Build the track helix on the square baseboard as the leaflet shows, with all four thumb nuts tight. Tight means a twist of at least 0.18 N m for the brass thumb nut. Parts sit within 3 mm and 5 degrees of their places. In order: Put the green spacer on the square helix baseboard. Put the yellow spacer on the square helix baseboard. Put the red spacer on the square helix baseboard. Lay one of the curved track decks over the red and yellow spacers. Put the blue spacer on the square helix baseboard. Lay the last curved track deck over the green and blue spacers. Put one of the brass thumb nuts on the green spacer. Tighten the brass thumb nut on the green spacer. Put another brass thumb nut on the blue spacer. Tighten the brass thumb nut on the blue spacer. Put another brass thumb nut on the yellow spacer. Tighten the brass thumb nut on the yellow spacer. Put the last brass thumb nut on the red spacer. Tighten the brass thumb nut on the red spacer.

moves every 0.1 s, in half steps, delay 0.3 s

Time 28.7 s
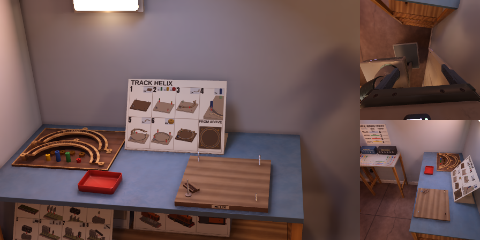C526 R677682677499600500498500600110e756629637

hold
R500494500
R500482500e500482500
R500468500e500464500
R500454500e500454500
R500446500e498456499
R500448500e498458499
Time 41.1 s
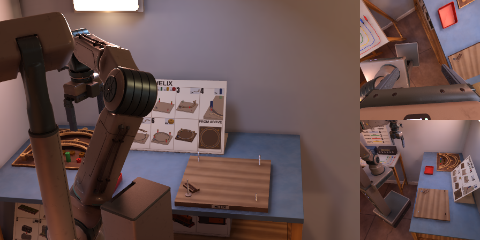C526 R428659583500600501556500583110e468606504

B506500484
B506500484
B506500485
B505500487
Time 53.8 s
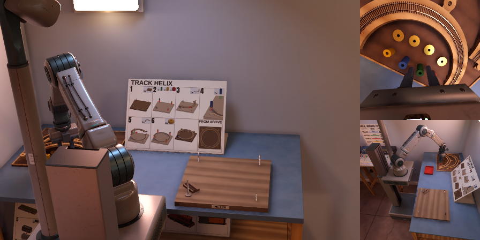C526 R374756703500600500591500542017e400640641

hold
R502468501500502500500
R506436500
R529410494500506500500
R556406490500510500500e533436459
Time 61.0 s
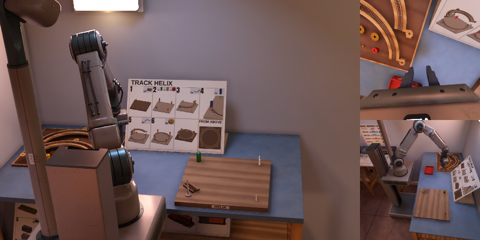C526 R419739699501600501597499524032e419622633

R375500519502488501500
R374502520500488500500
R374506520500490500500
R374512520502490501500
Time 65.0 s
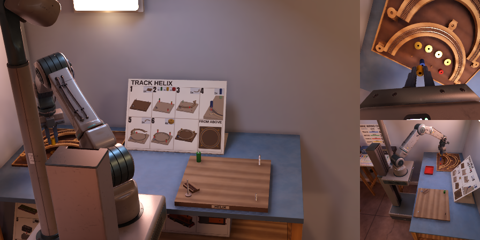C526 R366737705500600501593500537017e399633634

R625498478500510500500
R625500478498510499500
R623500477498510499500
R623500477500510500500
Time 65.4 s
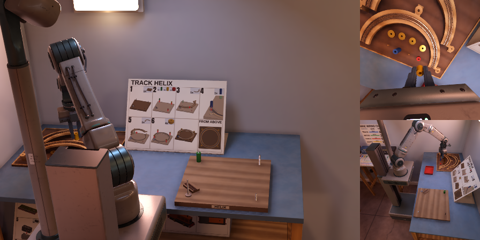C526 R393733701499600501595500530017e411623631

R625498478500510500500
R625498478500510500500
R622500479498510499500e545488497
R622500479498510499500e544492498
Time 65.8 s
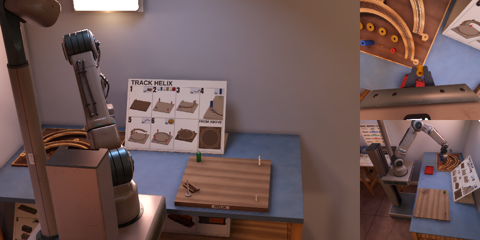C526 R420733697500600501597500523017e424617629

R623500480500510500500e548494499
R625500478500510500500
R625500478501510498500
R623500480501510498500
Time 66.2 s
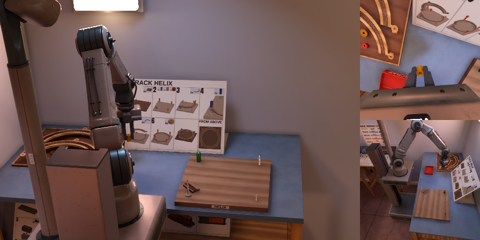C526 R446733693500600500599500516017e434616629

R623500480500510500500
R625500478500510500500
R623500477498510499500
R622498479498512499500
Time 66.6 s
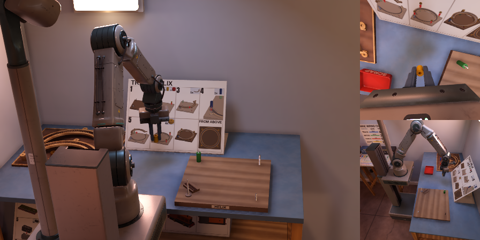C526 R473733689500600501600500509017e447616630

R623500480500512500500
R625500478500510500500
R625500478501510498500
R622500479501510498500e560530510
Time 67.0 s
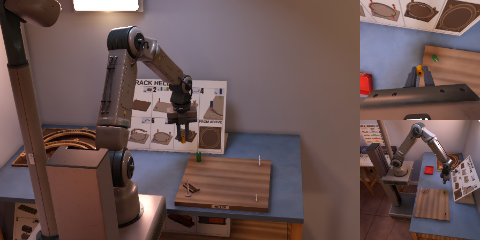C526 R500733685500600500600500500017e460619631

R623500480500510500500e562536511
R623502480500510500500
R625506478501510498500
R625510478501510498500
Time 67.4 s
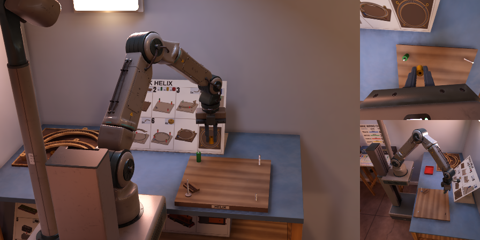C526 R527733681500600500600500493017e473626633

R618514480500510500500
R595526485500508500500
R569534488501506498500
R534524495
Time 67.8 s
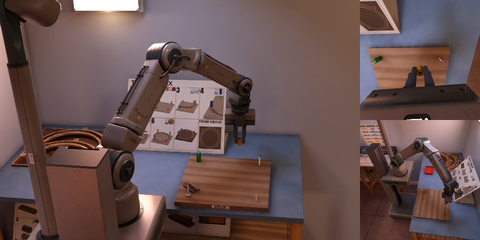C526 R553734677500600500599500486017e490638634

hold
hold
hold
hold
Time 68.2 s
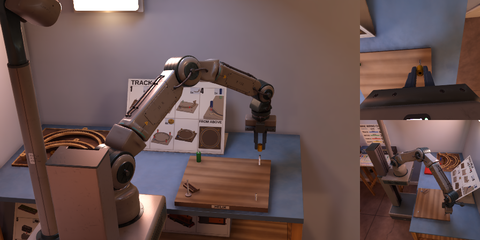C526 R566740675500600501598500482017e497644634

hold
hold
hold
R498500499
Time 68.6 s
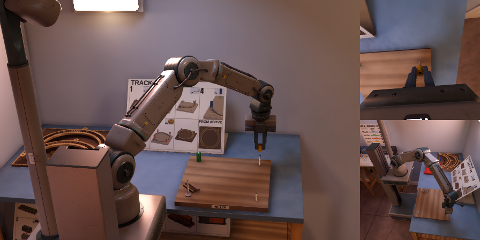C526 R565740675500600501598500482017e496644634

hold
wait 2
R500514500
R500528500
R500532500
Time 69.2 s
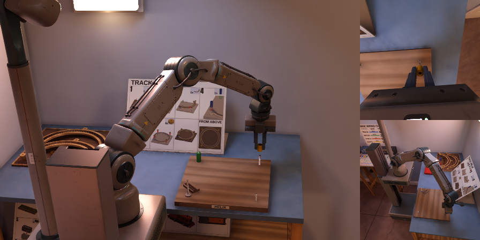C526 R565740675500600501598500482017e496644634

R500522500
R501510498
hold
hold
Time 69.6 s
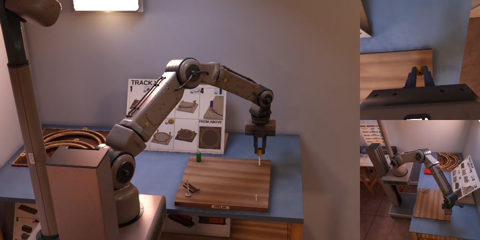C526 R565745675500600501598500482017e497647635

hold
R500518500
R500536500
R500546500
R500540500
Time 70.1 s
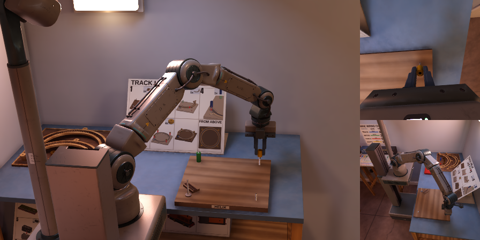C526 R565746675501600501598500482017e498648635

R498526499
hold
hold
hold
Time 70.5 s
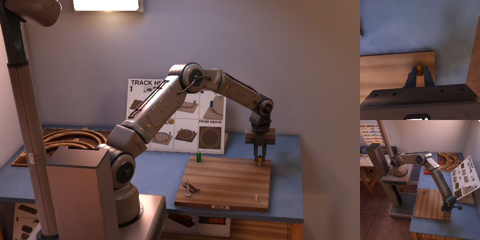C526 R565755675500600501598500482017e500652636

R500500500500500500515
hold
hold
hold
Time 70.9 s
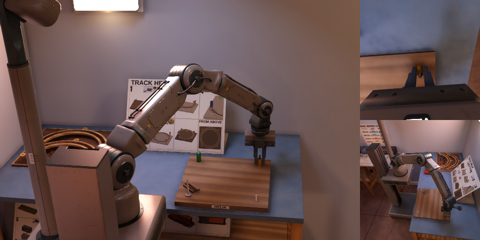C526 R565755675500600501598500482032e500652636

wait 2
R500470500
R493440502e479468497
R462428507500498500500
R426438512500496500500
R401456517500496500500
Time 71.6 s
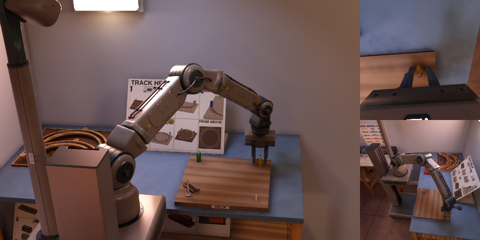C526 R565751675501600501598500482032e498648636

R386476518499496502500
R379490520499494502500
R379496520499494502500
R378498519500494500500
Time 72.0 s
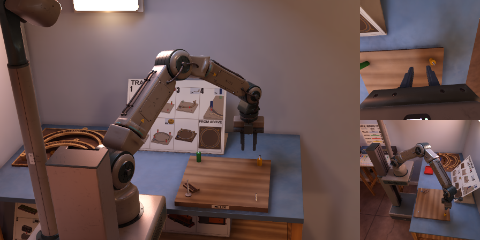C526 R549740677501600501599500484032e484634635

R379500520500494500500
R379500520499494502500e428472504
R379500520499494502500e429476502
R379500520500494500500
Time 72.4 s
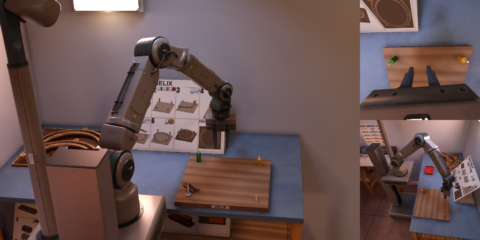C526 R523739681501600501599500489032e469625634

R381500518500496500500
R381500518500496500500
R379500520499494502500
R379500520499494502500
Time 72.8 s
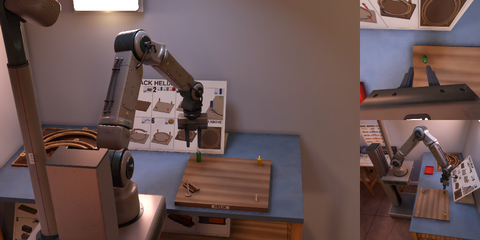C526 R497739685501600501600499493032e454620634

R379498520500494500500
R379498520500494500500
R379500520500494500500
R382502520500494500500e438504499
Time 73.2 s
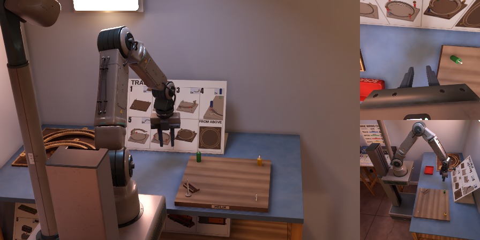C526 R471739689500600501600500497032e441618632

R381500521500494500500e436508497
R379500520500494500500e440510499
R381500518e443512498
R382500520500496500500e443514501
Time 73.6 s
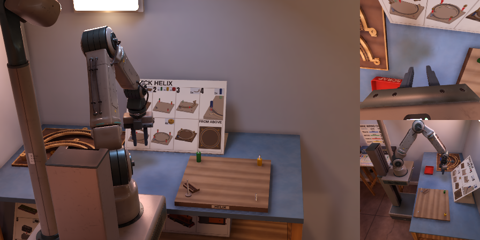C526 R445739692501600501600499501032e428618631

R379502520500494500500e445518503
R379508520499494502500e444524504
R382516520500494503500
R385528520502494501500
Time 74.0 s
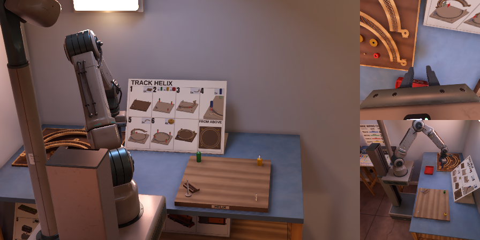C526 R419739696501600501600499505032e416621631

R394540519500494500500
R423552513500496500500
R457556507502496501500
R485536503
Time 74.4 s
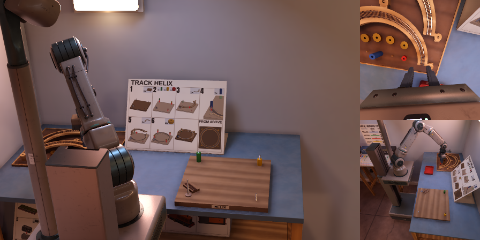C526 R393744700500600500600500509032e403630634

R496512502
R500500500500500500500
hold
hold
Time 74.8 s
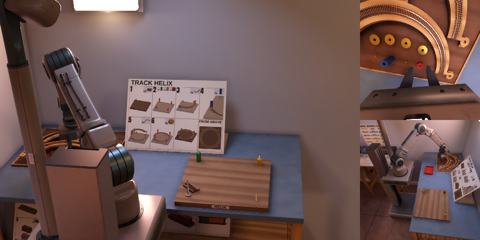C526 R385753701500600501599500511032e400635637

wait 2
R502514501
R502530501
R502536501
R500532500
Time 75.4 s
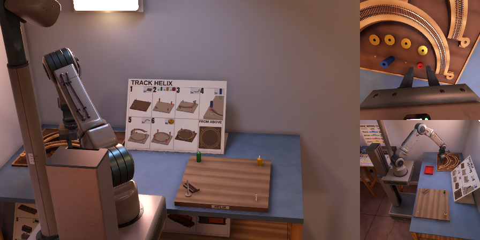C526 R385754701500600501599500511032e400636637

R501520498
hold
hold
R500498500500500500468
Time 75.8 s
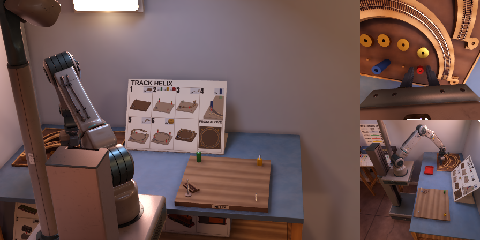C526 R385760701500600500599500511032e399640640

hold
hold
hold
hold
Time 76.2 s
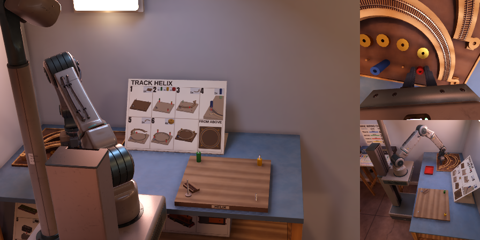C526 R385760702500600501599500511016e399640640

hold
R501470498500502500500
R510440495500504500500
R537424479500506500500
R568428464500510500500
R593446454500512500500
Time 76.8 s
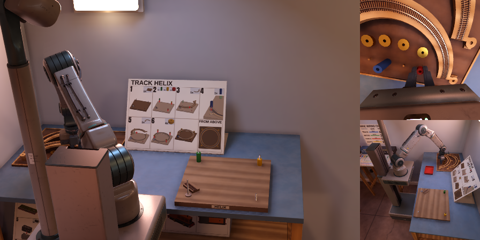C526 R386754701500600501600500510016e400636637

R604466444500512500500e547444464
R608482443498512499500e546454468
R608490443498512499500e549462474
R608496443497512500500e552468479
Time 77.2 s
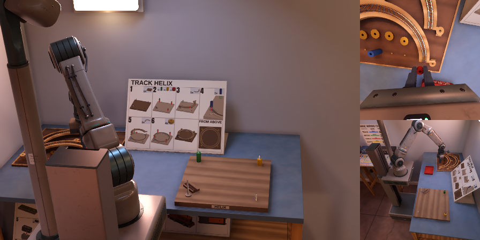C526 R404742692500600501600500502016e410622629

R608498443500512500500e553472482
R608500443500512500500e553476482
R608500443500512500500
R609500444498512499500
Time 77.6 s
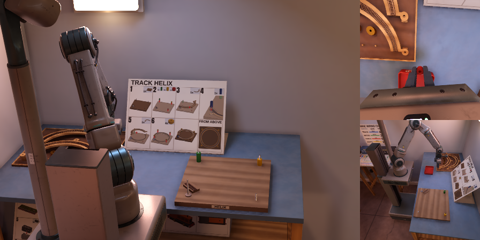C526 R427741680500600501600500493016e421614624

R609500444498512499500
R608500443500512500500
R608500443500512500500
R608500443500512500500
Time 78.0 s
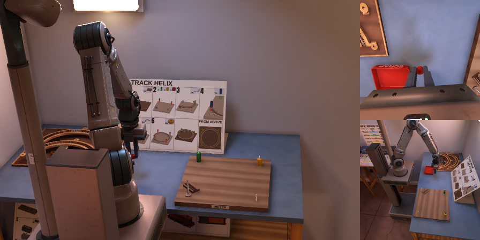C526 R451741669500600501599500484016e433610621

R608500443498512499500
R608500443498512499500
R608500443500512500500
R608500443500512500500
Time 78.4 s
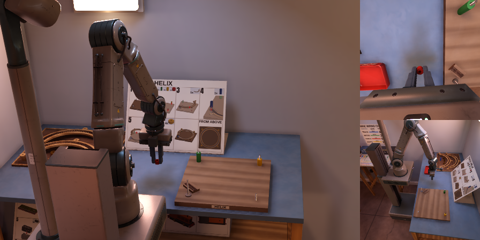C526 R475741657500600501597500475016e446608618

R609500444500512500500e551508496
R608500445498512499500e551510499
R608500445498512499500e556512496
R609500444500512500500e561514494
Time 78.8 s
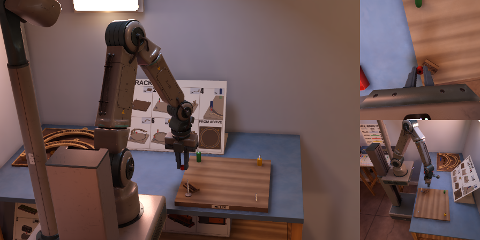C526 R498741645500600501594500467016e458609616

R608500443500512500500
R608500443501512498500
R609502444500514497500
R609506444498514499500
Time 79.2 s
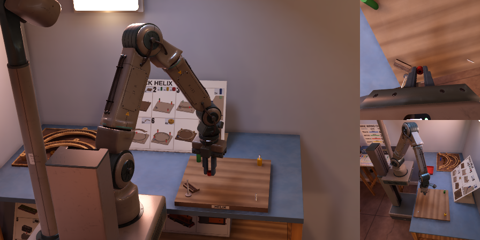C526 R522741633500600500591500459016e471612615

R604510447500512500500
R587516454500510500500
R564520466501508498500
R533514483
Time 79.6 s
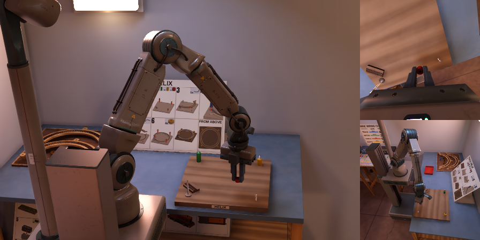C526 R545742622500600500587500450016e486619613

hold
R500498500
hold
R501504498
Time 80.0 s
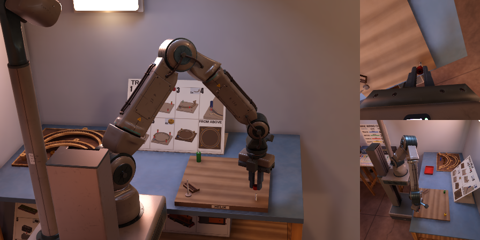C526 R554745617500600501585500447016e493623612

R501516498
R501528498
R501530498
R502522501
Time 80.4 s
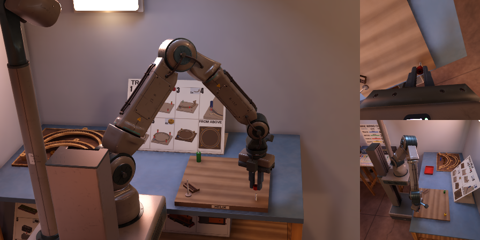C526 R554746617501600501585500447016e494623613

R499510502
hold
hold
hold
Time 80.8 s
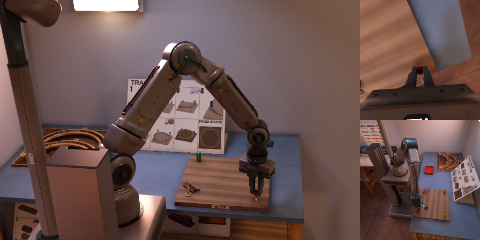C526 R554751617501600501585500447016e496626613

R500522500
R500538500
R501530498
R500510500
hold
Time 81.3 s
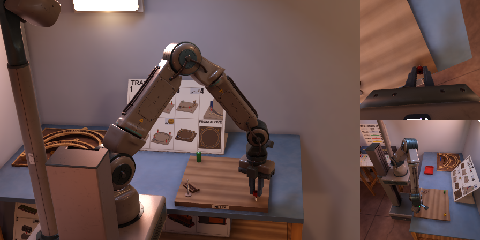C526 R554754617501600501585500447016e499628614

hold
R500500500500500500516
hold
hold
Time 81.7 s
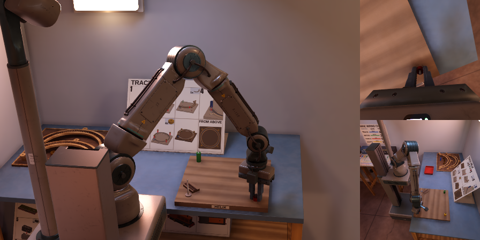C526 R554757617501600501585500447016e499629614

hold
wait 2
R497470503500498500500
R488442508500494500503
R454444529500482500500e441458507
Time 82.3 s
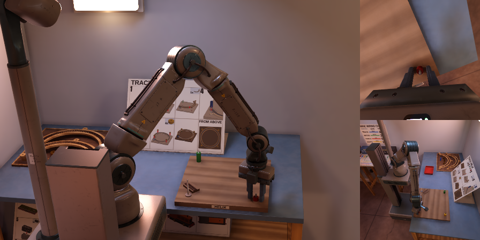C526 R554757617501600501585500447032e499629614

R419464551499472502500e432458515
R399482568499466502500
R396490568500466500500
R396496566500466500500
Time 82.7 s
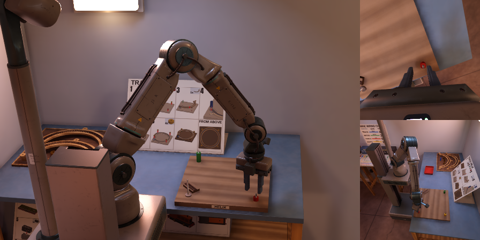C526 R548747621501600501589500455035e488621614

R396498566500466500504
R396498568500466500500
R397498567500464500500
R397500567499464502500
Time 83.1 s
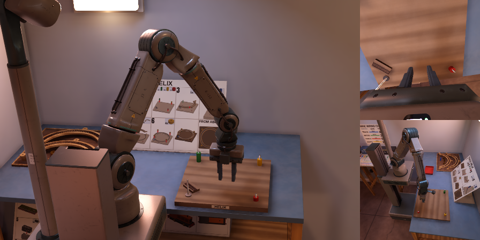C526 R525745635501600501598499479036e475614616

R397500567499466502500
R397500567500466500500
R396500568502466501504
R396500568502466501500e446502522
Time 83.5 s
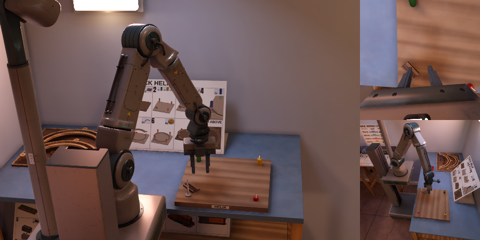C526 R503745649501600500600499505039e463612620

R397500567500466500500
R397500567500464500500
R397500567500464500503
R397500567500466500500
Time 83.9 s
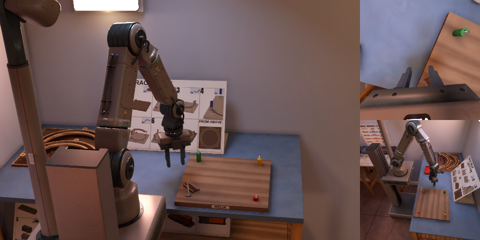C526 R480745664500600501595499530043e451612624

R396500568502466501500
R396500568500466503500
R399500568499466502503
R397502567500466500500
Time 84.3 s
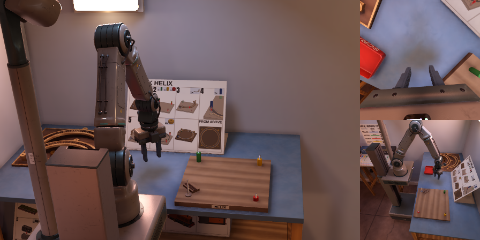C526 R457745678501600501584499554046e441615629

R396500568502466501500e450528528
R397500567502466501500e451532529
R397500567500464500500
R397500570500464500500
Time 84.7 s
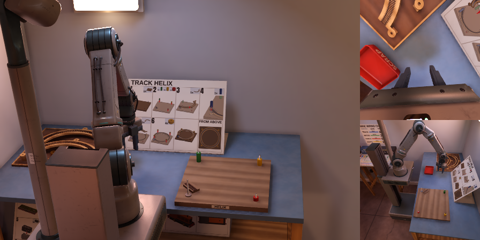C526 R434745692500600500568500574049e431620635

R396500568502466501500
R397502567502466501500
R397502567500466500500
R396502568500466500500
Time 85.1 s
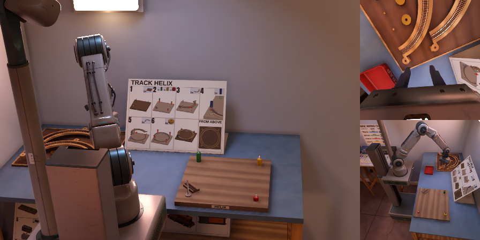C526 R412745706500600500546500589049e422629642

R396502568502466501500
R396504568502464501500
R400510567502466501500
R415518556502472501500
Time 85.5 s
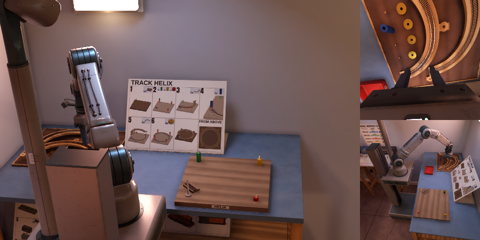C526 R389745720500600499522501597049e413644650

R439520543502478501500
R468512522
R491504508503496500500
hold
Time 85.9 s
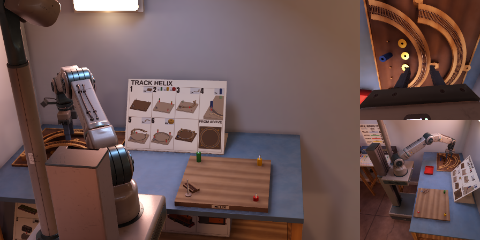C526 R369748732500600499500501600049e405666657

hold
hold
hold
R500516500
